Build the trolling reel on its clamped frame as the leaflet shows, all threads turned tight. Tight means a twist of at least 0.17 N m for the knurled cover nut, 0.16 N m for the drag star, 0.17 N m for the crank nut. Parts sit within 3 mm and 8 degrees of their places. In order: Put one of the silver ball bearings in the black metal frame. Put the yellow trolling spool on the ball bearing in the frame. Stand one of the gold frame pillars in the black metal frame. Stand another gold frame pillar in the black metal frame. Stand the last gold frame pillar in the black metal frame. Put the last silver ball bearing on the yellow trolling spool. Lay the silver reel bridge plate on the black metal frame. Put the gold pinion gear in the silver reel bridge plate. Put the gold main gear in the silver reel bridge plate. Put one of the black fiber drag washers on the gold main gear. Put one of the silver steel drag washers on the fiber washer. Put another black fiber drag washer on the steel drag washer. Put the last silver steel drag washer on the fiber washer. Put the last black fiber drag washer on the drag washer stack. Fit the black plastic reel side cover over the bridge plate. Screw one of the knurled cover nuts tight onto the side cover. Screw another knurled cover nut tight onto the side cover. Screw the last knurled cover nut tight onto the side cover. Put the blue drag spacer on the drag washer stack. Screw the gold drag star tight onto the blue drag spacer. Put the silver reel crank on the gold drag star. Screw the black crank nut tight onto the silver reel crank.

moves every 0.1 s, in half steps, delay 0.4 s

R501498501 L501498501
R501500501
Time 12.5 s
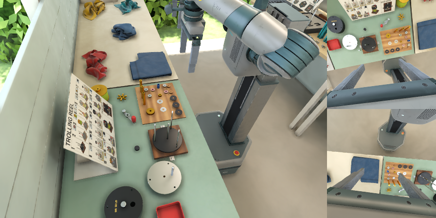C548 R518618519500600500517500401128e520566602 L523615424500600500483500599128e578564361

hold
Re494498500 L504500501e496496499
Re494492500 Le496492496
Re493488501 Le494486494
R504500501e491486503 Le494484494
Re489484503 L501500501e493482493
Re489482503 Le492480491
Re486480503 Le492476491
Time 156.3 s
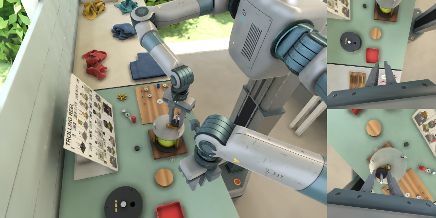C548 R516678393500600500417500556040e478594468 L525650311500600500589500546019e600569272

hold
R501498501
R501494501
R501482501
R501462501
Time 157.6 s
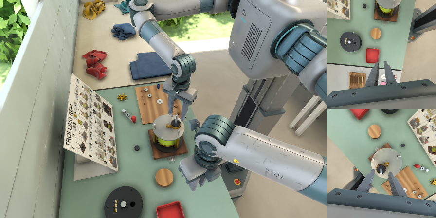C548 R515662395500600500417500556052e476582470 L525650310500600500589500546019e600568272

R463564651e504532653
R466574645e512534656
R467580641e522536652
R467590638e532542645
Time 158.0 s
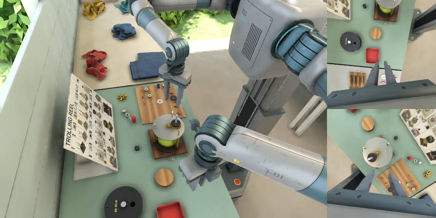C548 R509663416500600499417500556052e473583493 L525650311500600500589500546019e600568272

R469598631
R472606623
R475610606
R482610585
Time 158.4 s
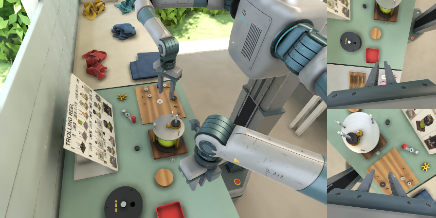C548 R503676439500600500417500556052e476589518 L525650310500600500589500546019e600569272

R487600558e528546540
R492586535
R497562517
R500540508
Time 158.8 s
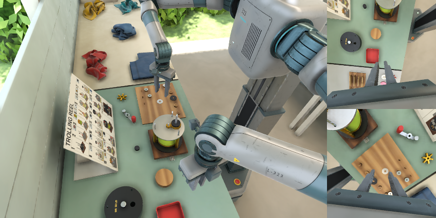C548 R499694457500600500417500556052e484598536 L525650311500600500589500546019e600568272

R503520503
hold
R501502501
hold
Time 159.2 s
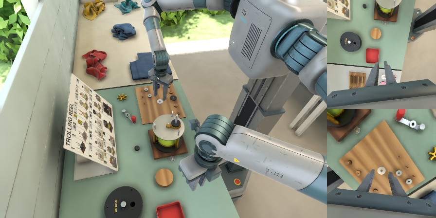C548 R498706461500600500417500555052e486604538 L525650311500600500589500546019e600568272

hold
hold
hold
R501500501
R501504501
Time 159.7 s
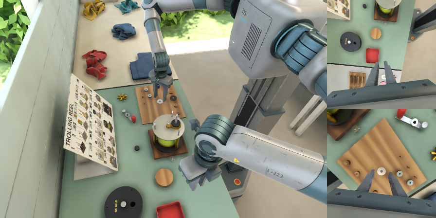C548 R497707461500600500417500556052e486604538 L525650311500600500589500546019e600568272

R501508501
R501512501
R503514503
R503514503
R501514501
R500514503
R500512503
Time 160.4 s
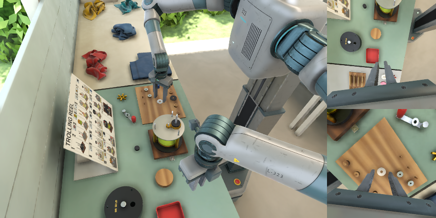C548 R497709461500600500417500556052e487606537 L525650311500600500589500546019e600568272

R501510501
R501508501
R501508501
R501508501
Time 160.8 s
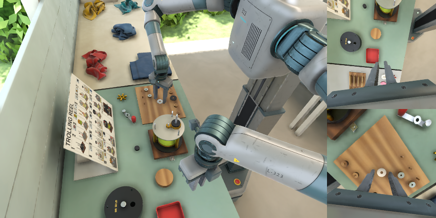C548 R497712461500600500417500556052e487607537 L525650311500600500589500546019e600568272

R501508501
R501508501
R501498501500500500460
R501498501500500500460
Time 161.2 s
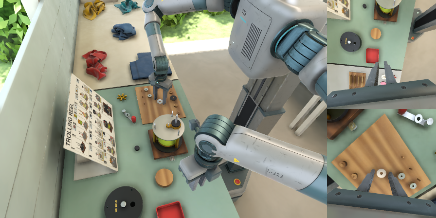C548 R497713461500600500417500556052e487608537 L525650311500600500589500546019e600568272

R501498501500500500460
R501498501500500500468
hold
hold
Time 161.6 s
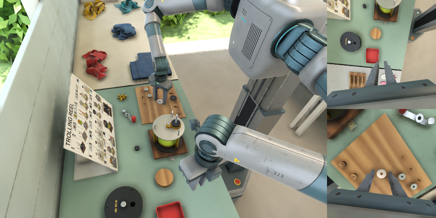C548 R497714461500600500417500555035e487608537 L525650311500600500589500546019e600568272

R501486501
R501470501
R503446492500502500500
R507426479
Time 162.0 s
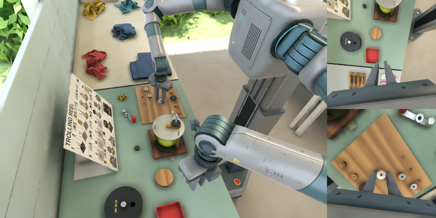C548 R498713461500600500417500555032e487608537 L525650311500600500589500546019e600568272

R513406456500504500500e474458467
R519392434500504500500e464452443
R525386411500506500500e457452416
R530388396500506500500e456454395
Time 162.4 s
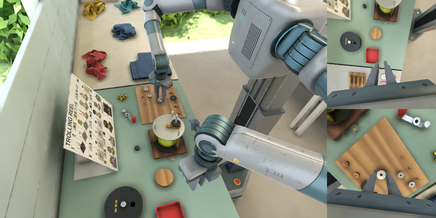C548 R498707460500600500417500556032e486605537 L525650311500600500589500546019e600568272

R533392384500506500500e458456379
R534398380500506500500e463456368
R535404376500508500500e471458361
R537408372500508500500e479458355
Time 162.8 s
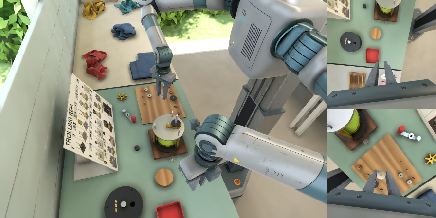C548 R501689447500600500419500559032e480598526 L525650311500600500589500546019e600569272

R538414368499508499500e488458356
R537418366499506499500
R537430369499506499500
R534440377
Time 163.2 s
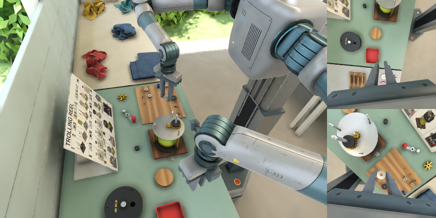C548 R506673426500600500421499562032e474591503 L525650310500600500589500546019e600569272

R531460394499504501500
R525478414499504501500
R518496444
R509510469
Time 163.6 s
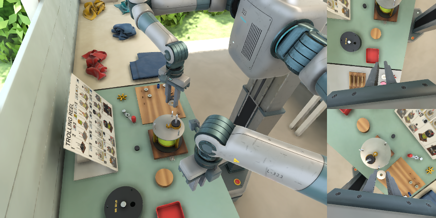C548 R512661404500600501424500565032e475584480 L525650310500600500589500546019e600568272

hold
R501508499
hold
hold
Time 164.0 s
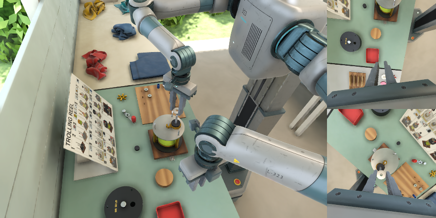C548 R515659393500600500425500566032e477584468 L525650310500600500589500546019e600568272

hold
hold
R503502503
R503504503
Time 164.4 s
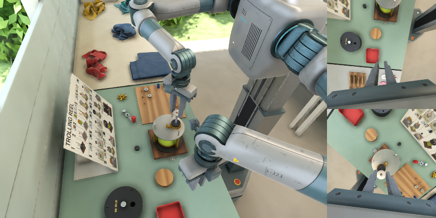C548 R515660392500600500425500566032e477585468 L525650311500600500589500546019e600568272

R503508503
R503508503
R503508503
R503508503
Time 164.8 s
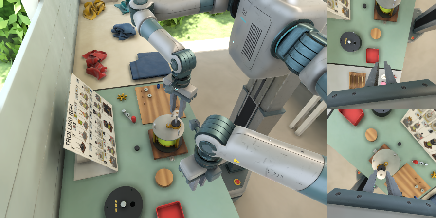C548 R515661392500600500425500566032e477585468 L525650310500600500589500546019e600568272

R501508501
R501508501
R500508503
R501510504
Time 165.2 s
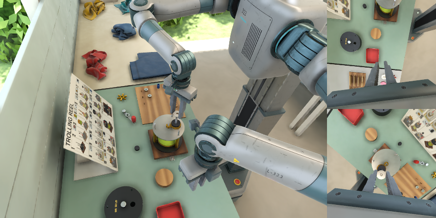C548 R515662392500600500425500566032e477586468 L525650310500600500589500546019e600568272

R501512504
R503514503
R503514503
R501514501
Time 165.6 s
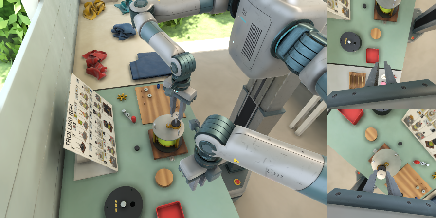C548 R515664392500600500425500566032e477587468 L525650310500600500589500546019e600568272

R501514501
R500514503
R501512504
R501512504
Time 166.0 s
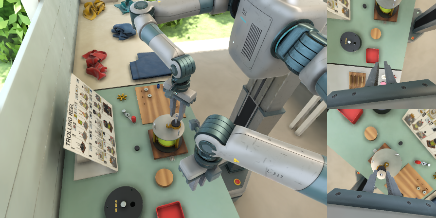C548 R515667392500600500425500566032e478589468 L525650311500600500589500546019e600568272

R503512503
R501514501
R501514501
R501514501
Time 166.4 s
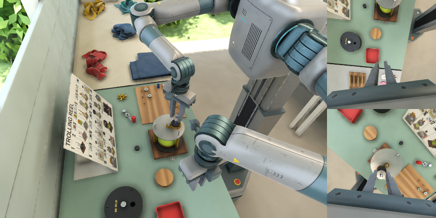C548 R515669392500600500425500566032e478591468 L525650311500600500589500546019e600568272

R503514503
R503514503
R503514503
R503512503
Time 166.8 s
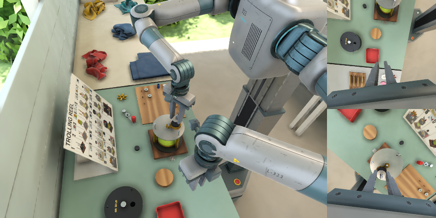C548 R515672392500600500425500566032e478592468 L525650310500600500589500546019e600568272

R501512501
R500512503
R500512503
R500512503
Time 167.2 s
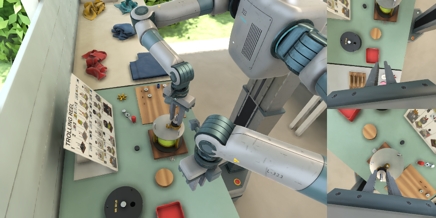C548 R515674392500600500425500566032e478594468 L525650311500600500589500546019e600568272

R500510503
R503508503
R503506503
hold
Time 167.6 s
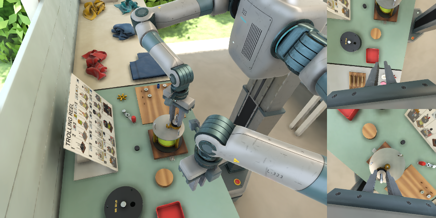C548 R515676392500600500425500566032e479595468 L525650310500600500589500546019e600568272

hold
R501502501500500500514
hold
hold
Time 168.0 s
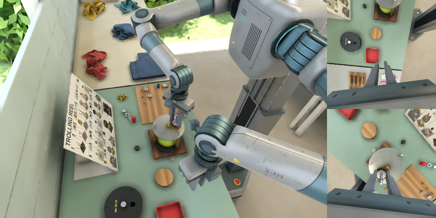C548 R515678392500600500425500566032e479596468 L525650311500600500589500546019e600568272

R503498503
R503490503
R503478503
R500458503
R500434503
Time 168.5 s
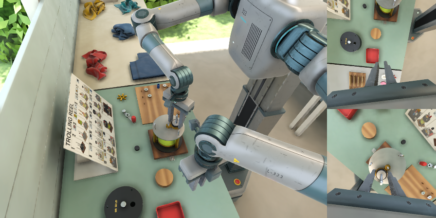C548 R515678392500600500425500566046e479597468 L525650310500600500589500546019e600568272

R501412510e489440506
R504396527e487430515
R504410558500498500500e482438545
R506452600500496500500e479466585
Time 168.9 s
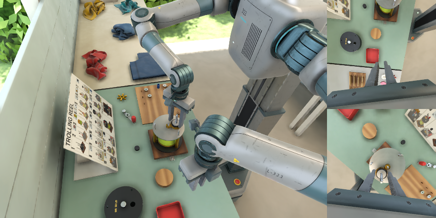C548 R515674392500600500425500566046e478593468 L525650311500600500589500546019e600568272

R507502636500494500513
R508536654500494500500
R508556657501494499500
R508566654501492499500
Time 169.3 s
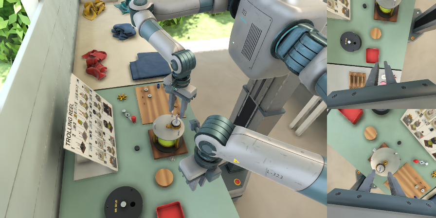C548 R515659397500600500424500565046e475583474 L525650310500600500589500546019e600568272

R508574651501492499500e514546646
R508580649501492499500e524546647
R510586644501492499500e534548646
R510594642500494500500e543548645
